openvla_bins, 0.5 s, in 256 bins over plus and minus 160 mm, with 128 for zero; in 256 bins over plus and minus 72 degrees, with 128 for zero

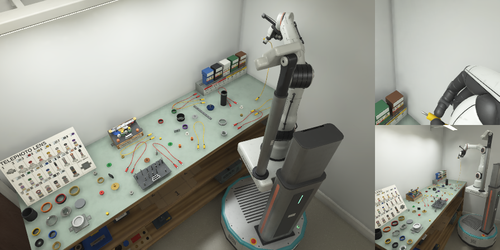R 507 -543 1597, -26 42 87, 56 -67 49, 0, tips 25 52 155, 26 78 157, 9 64 89, -15 61 79, -31 60 72. Base. Camera 2110, -7 -69 -72

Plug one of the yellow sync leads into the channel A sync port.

177 146 182 133 132 153 1 128 128 128 128 128 128 128 128 128 128 128 128 128 128 128 128 128 128
